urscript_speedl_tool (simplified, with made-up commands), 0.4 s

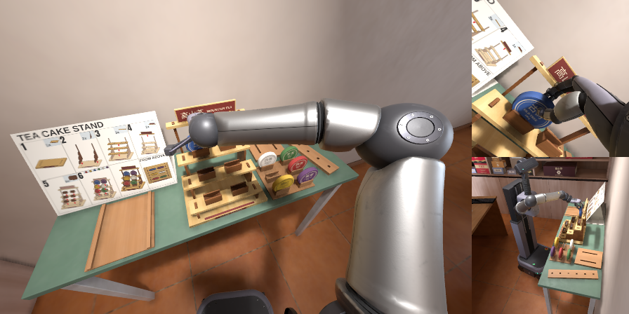R -126 306 405, -14 91 38, -32 -40 86, 18, tips 13 23 105, 20 53 106, 6 54 105, -9 36 47. Base. Head -5 45. Camera 559, 0 71 71, 100 0 0

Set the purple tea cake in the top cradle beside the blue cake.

speedl(in_tool([-0.009, -0.047, -0.100, 0.00, 0.00, 0.00]), a=5)
rq_move(166)
set_thumb([0.000, -0.005, 0.000])
set_index([0.000, 0.013, -0.001])
set_middle([0.000, 0.010, 0.000])
set_ring([0.000, -0.004, 0.013])
set_base([0.000, 0.000, 0.000])
set_head([0.00, 0.00])
